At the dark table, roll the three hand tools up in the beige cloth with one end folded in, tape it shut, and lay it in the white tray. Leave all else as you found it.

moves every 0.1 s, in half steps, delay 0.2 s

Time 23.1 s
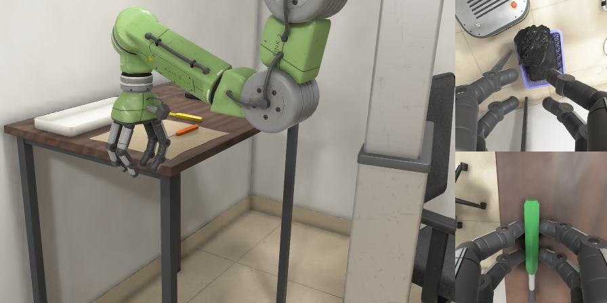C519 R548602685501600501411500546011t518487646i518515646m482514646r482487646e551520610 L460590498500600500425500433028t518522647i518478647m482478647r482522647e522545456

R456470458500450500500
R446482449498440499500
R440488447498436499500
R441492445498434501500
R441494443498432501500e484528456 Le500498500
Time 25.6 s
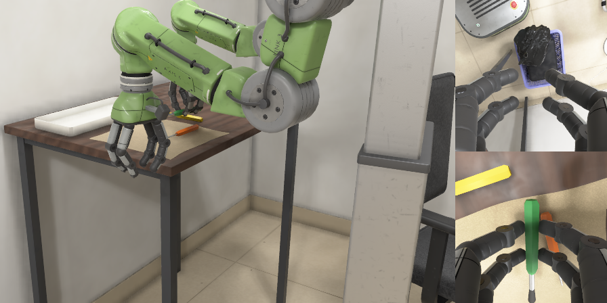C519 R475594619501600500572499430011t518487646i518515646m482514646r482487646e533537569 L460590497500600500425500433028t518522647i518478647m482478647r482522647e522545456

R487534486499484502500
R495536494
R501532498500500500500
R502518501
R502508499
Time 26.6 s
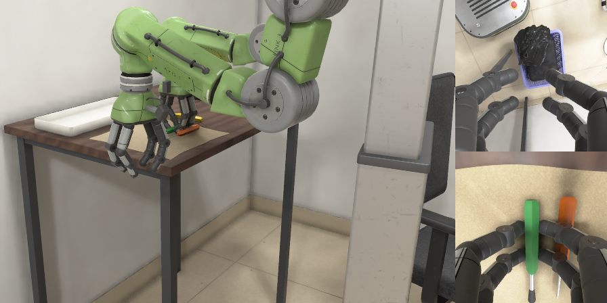C519 R469604615501600500584500446011t518487646i518515646m482514646r482487646e531538568 L460590497500600500425500433028t518522647i518478647m482478647r482522647e522545455

Rt500504498i500492497m500491496r500509496
Rt500496500i500502500m500502500r500498500
Rt500493500i500505500m500506500r500494500
Rt500493500i500506500m500506500r500493500
Rm500505500
Rt500499500i500502500m500502500r500498500
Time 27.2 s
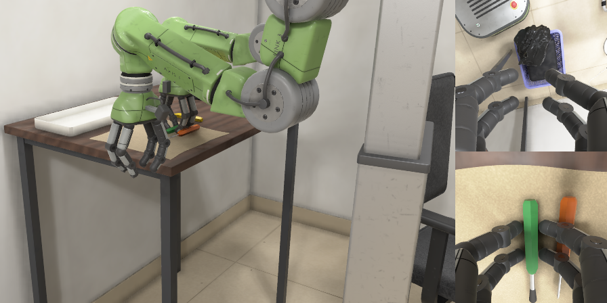C519 R469604615501600500584500446019t518482646i518517646m482517646r482483646e531538568 L460590497500600500425500433028t518522647i518478647m482478647r482522647e522545455

hold
R501494498
R501486498
R503474503500506500500
R503462511500518500500
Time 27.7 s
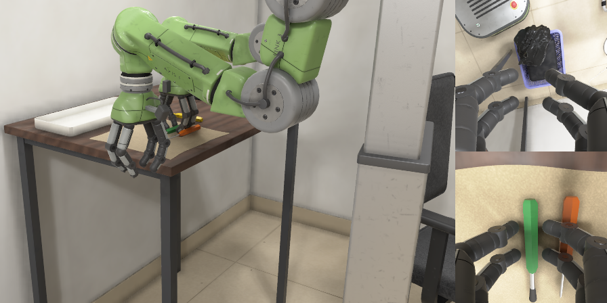C519 R469603615501600500584500446025t518480646i518520646m482520647r482480647e531538568 L460590498500600500425500433028t518522647i518478647m482478647r482522647e522545455

R505458524500538500500
R509464540500562500500
R514472552500580500500
R516480559500590500500
R516484561502592501500
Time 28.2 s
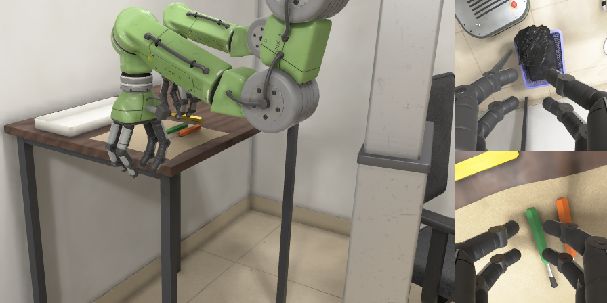C519 R471595621500600500561500421024t518480646i518520646m482520647r482480647e529536571 L460590497500600500425500433028t518522647i518478647m482478647r482522647e522545455

R514486560502594501500
R514488558502592501500e487486538 Le500498500
R515490556500590500500e487484538
R513492548500574500500e491484533
R509494534502554501500e493486523
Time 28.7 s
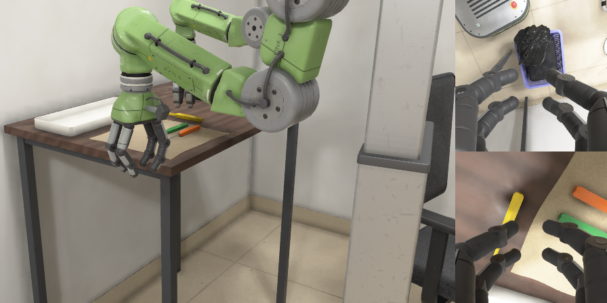C519 R474591637500600500481500402024t518480646i518520646m482520647r482480647e527531580 L460590498500600500425500433028t518522647i518478647m482478647r482522647e522545455

R505496518502532501500e495494511
hold
hold
hold
R501498498500500500500
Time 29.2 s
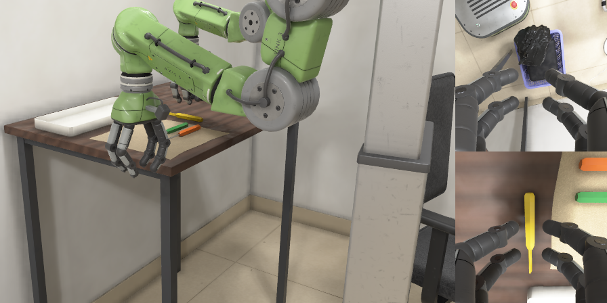C519 R476591644500600500449500414024t518480646i518520646m482520647r482480647e525528585 L460590498500600500425500433028t518522647i518478647m482478647r482522647e523545455

Rt500497500i500503500m500503500r500497500
R501502498t500495500i500505500m500505500r500495500
R501508498
R502514499
R502520499500502500500r500499500
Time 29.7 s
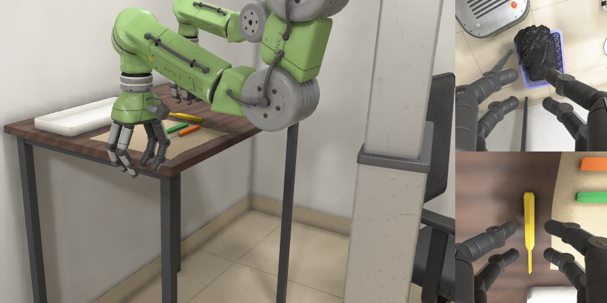C519 R476591644500600500449500414031t518476646i518524646m482523647r482477647e525528585 L460590498500600500425500433028t518522647i518478647m482478647r482522647e523545455

R502532501
R502542501500502500500
R502544501
R501536498
R501524498
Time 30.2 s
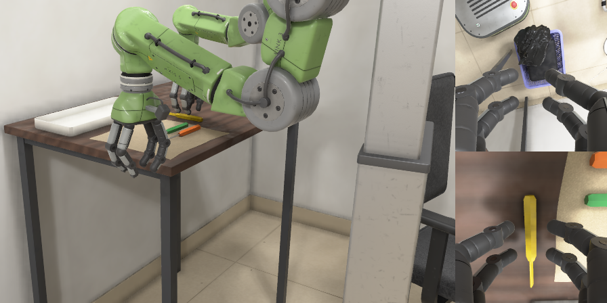C519 R476600645501600499448500415034t518475646i518525646m482525647r482475647e525529586 L460590498500600500425500433028t518522647i518478647m482478647r482522647e523545455

R503512497
hold
hold
R501500498
hold
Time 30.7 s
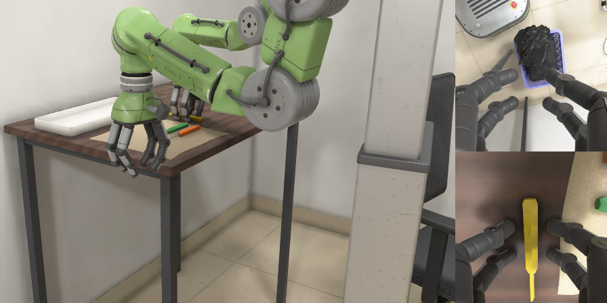C519 R476604645500600500448500415034t518475646i518525646m482525647r482475647e524530586 L460590498500600500425500433028t518522647i518478647m482478647r482522647e523545455

hold
Rt500502500i500498500m500498500r500503500
Rt500504500i500496500m500495500r500505500
Ri500496500
Rt500504500i500496500m500495500r500505500
Rt500504500i500496500m500495500r500505500
Rt500504500i500496500m500495500r500505500
Rt500504500i500496500m500495500r500505500
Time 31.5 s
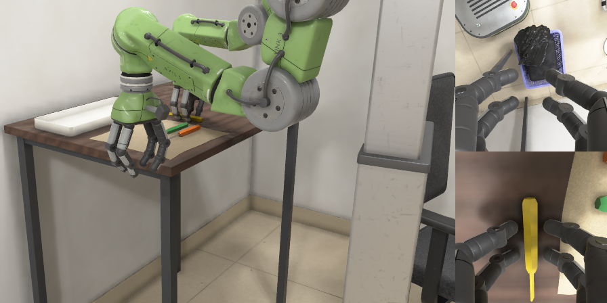C519 R476604645500600500448500415026t518479646i518521646m482521646r482479646e524530586 L460590498500600500425500433028t518522647i518478647m482478647r482522647e523545455

Rt500504500i500496500m500495500r500505500
Rt500504500i500496500m500495500r500505500
Rt500504500i500496500m500500501r500502500
Rt500499500i500499500m500498500
Rt500505498i500492497m500491496r500509496
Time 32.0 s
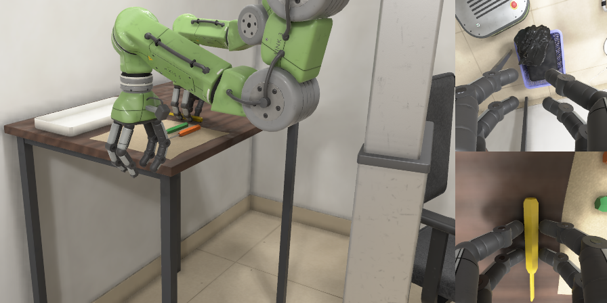C519 R476604645500600500448500415015t518485646i518516647m482515647r482485647e524530586 L460590497500600500425500433028t518522647i518478647m482478647r482522647e523545455

Rt500510496i500485494m500484493r500516493
Rt500514494i500481491m500479490r500520490
R501496498i500482492m500480491r500520491
R501486498
R501472496500498500500t500512495m500481492r500519492
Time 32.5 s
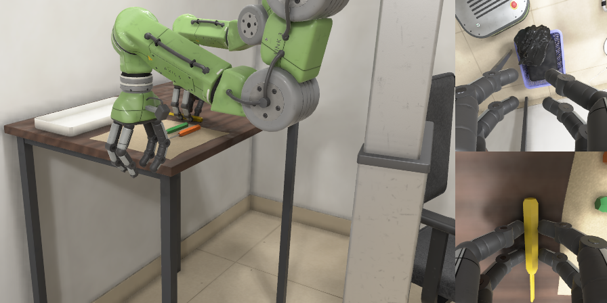C519 R476605645500600500448500415011t518487646i518514646m482514646r482486646e524530586 L460590498500600500425500433028t518522647i518478647m482478647r482522647e523545455

R498460491500488500500
R494452486500476500500
R488460476500460500500
R482472468500446500500
R481482463500438500500
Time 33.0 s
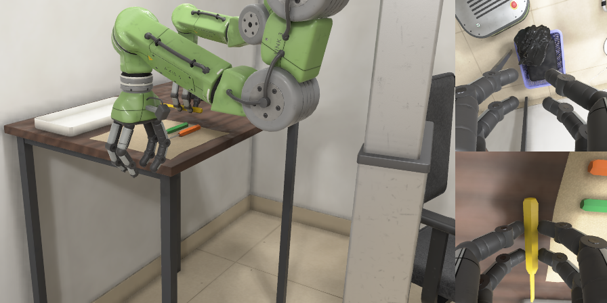C519 R475596643500600500458500409011t518487646i518514646m482514646r482486646e525530585 L460590498500600500425500433028t518522647i518478647m482478647r482522647e523545455

R480486463500436500500
R480490463500434500500
R480494463500434500500
R480496461498434499500
R482498461498434499500
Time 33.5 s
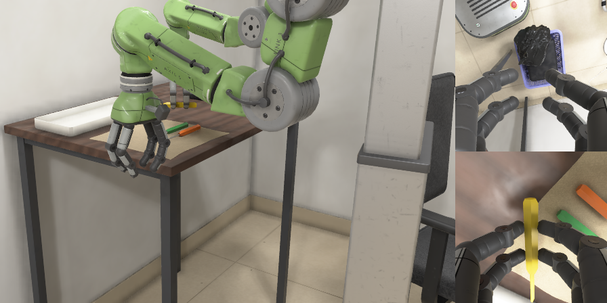C519 R469592634500600500515500401011t518487646i518514646m482514646r482487646e524531580 L460590498500600500425500433028t518522647i518478647m482478647r482522647e523545455

R481498463500434500500
R480502461499436502500
R481508465499440502500
R484514468500446500500
R490524478500462500500
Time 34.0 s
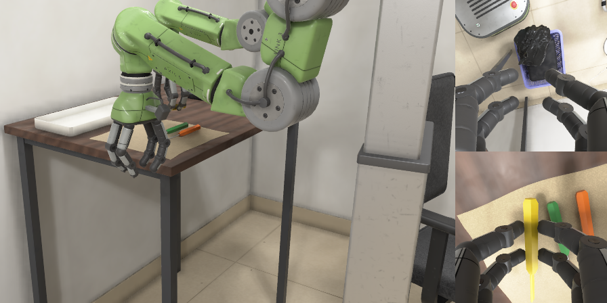C519 R463593623500600500572500430011t518487646i518514646m482514646r482487646e523533575 L460590497500600500425500433028t518522647i518478647m482478647r482522647e523545455

R494534486500478500500
R500538494
R502536499499498502500
R502524499499500502500
R501512498
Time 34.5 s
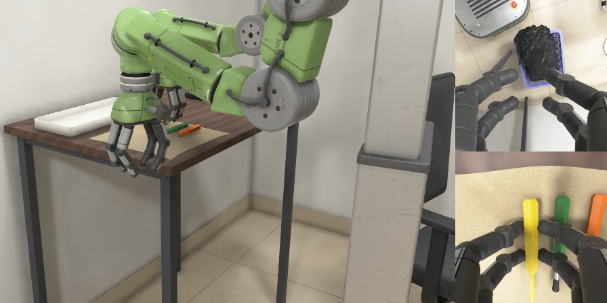C519 R462601620501600500584499446011t518487646i518514646m482514646r482487646e523534574 L460590497500600500425500433028t518522647i518478647m482478647r482522647e523545455

hold
hold
hold
Rt500506498i500491497m500490497r500510497
Rt500500501i500499500m500499500r500501500
Rt500499500i500501500m500501500r500499500
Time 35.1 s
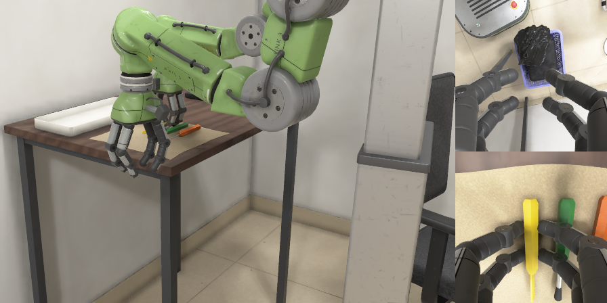C519 R461604620500600500584500446011t518486646i518514646m482514646r482486646e523535574 L460590497500600500425500433028t518522647i518478647m482478647r482522647e523545455

Rt500499500i500502500m500501500r500499500
Rt500498499i500502499m500502499r500498499
Rt500497499i500502499m500502499r500498499
Ri500502500m500503500r500498500
Rt500498500r500497500
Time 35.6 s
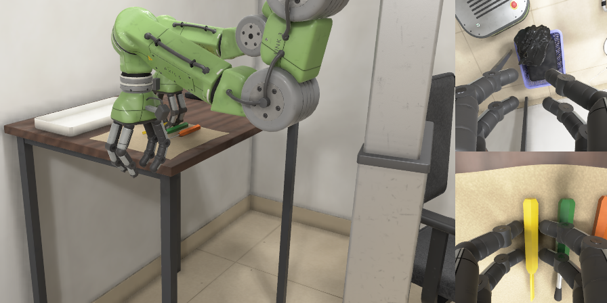C519 R461604620500600500584500446017t518484646i518517646m482516646r482484646e523535574 L460590498500600500425500433028t518522647i518478647m482478647r482522647e523545455

R502496499t500498501i500502501
R502490499r500498500
R502478494500504500500m500501500
R503464484500508500500
R508458465500522500500
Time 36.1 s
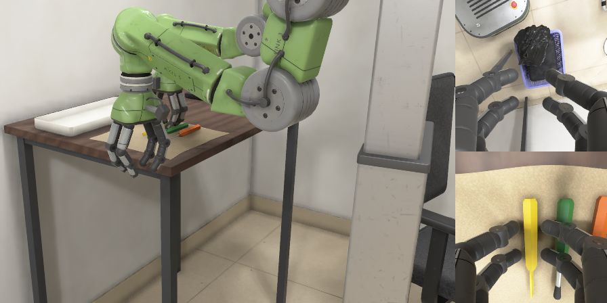C519 R462603620500600500584500445022t518480647i518519646m482519646r482481646e523535574 L460590498500600500425500433028t518522647i518478647m482478647r482522647e523545455

R513464439500538500500i500501500m500501500
R515474419501554498500
R513482406501564498500
R506488400500570500500e531508459
R500492400498574499500e525506464
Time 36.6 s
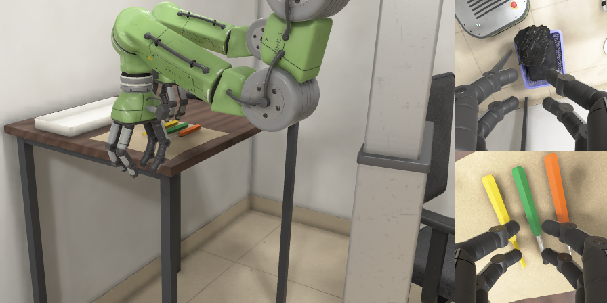C519 R464594606500600501562500422023t518480647i518520647m482520646r482481646e529536567 L460590497500600500425500433028t518522647i518478647m482478647r482522647e523545455

R502494401498574499500
R512496401498568499500
R527498401498562499500
R537498402498560501500
R541502403498560501500
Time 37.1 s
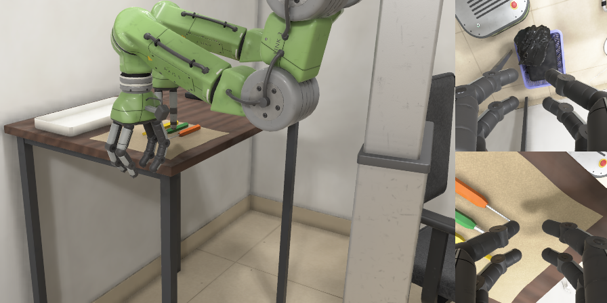C519 R466592580501600501504501400024t518480647i518520647m482520646r482481646e537537557 L460590497500600500425500433028t518522647i518478647m482478647r482522647e522544455

R538504405498560499500
R532506405498560499500
R525508405498560499500
R519508420498552499500
R512506443498538499500
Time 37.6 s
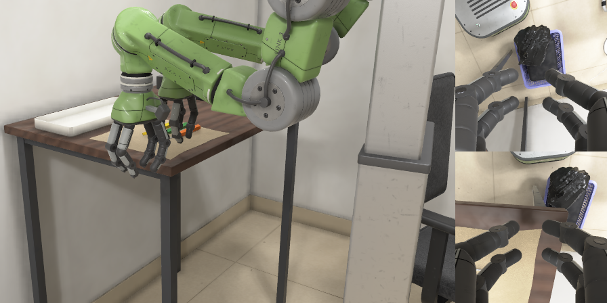C519 R475593555500600501451501413024t518480647i518520647m482520646r482481646e551535551 L460590497500600500425500433028t518522647i518478647m482478647r482522647e522544455

R508504465498524499500
hold
hold
hold
hold
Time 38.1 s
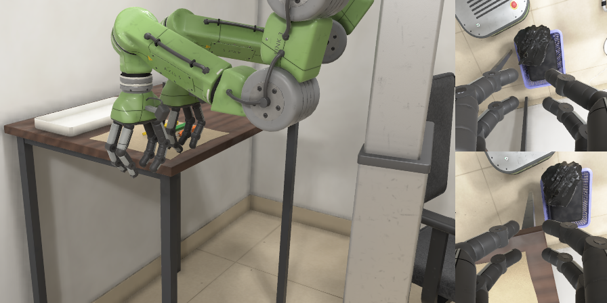C519 R477594545500600500431501428024t518480647i518520647m482520646r482481646e553534551 L460590497500600500425500433028t518522647i518478647m482478647r482522647e522544456

hold
R502500501
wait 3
B501498501
B503491503
R502500501 B506481506
B509471508
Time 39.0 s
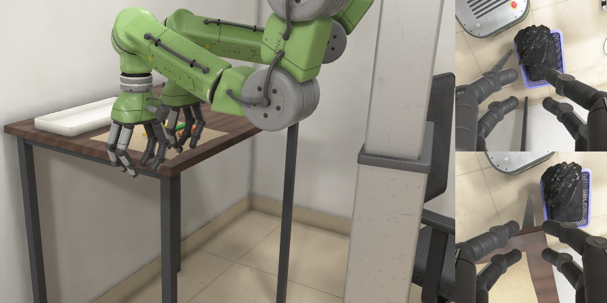C519 R477594545501600500431500427024t518480647i518520647m482520646r482481646e553534551 L460590498500600500425500433028t518522647i518478647m482478647r482522647e522544456

B513462511
B516454514
B518448517
B519444518
B520440519
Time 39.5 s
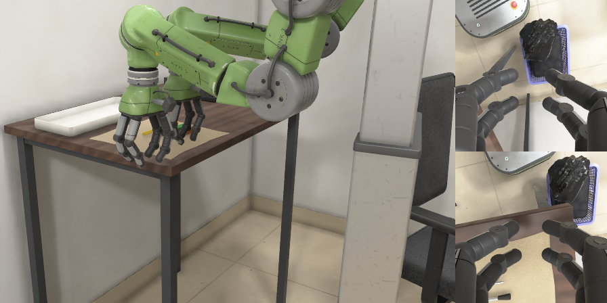C519 R476594562500600500434500425024t518480647i518520647m482520646r482481646e553534568 L461590514500600500428500430028t518522647i518478647m482478647r482522647e525544472

B521437519
B521437519
B521438519
B520442518
B518447517
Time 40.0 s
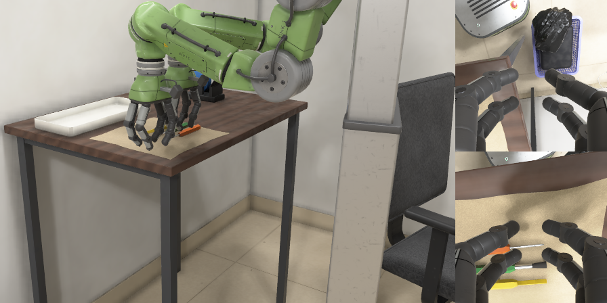C519 R473594590501600500440500420024t518480647i518520647m482520646r482481646e549534601 L461590541500600500433500426028t518522647i518478647m482478647r482522647e528544503

B516453515
B514460512
B511468510
B507477507
B504487504
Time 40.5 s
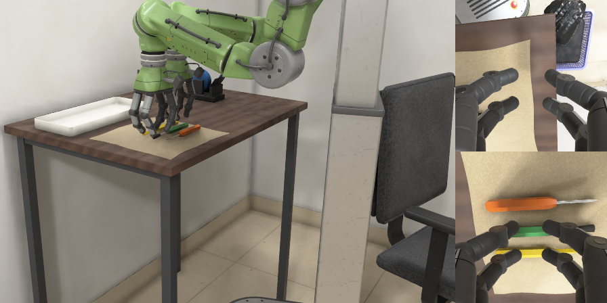C519 R469594613501600500444500417024t518480647i518520647m482520646r482481646e544534629 L460590564500600500437500422028t518522647i518478647m482478647r482522647e529544530

hold
hold
hold
hold
hold
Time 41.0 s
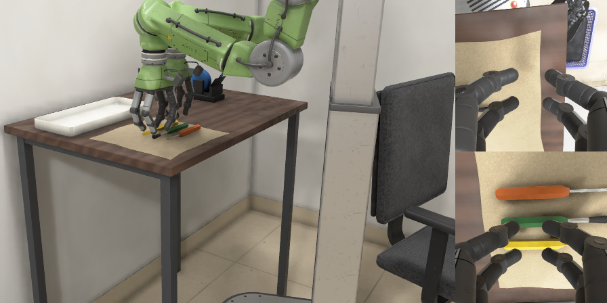C519 R468594617500600500445500416024t518480647i518520647m482520646r482481646e542534636 L460590567500600500438500421028t518522647i518478647m482478647r482522647e529544537

hold
hold
hold
hold
hold
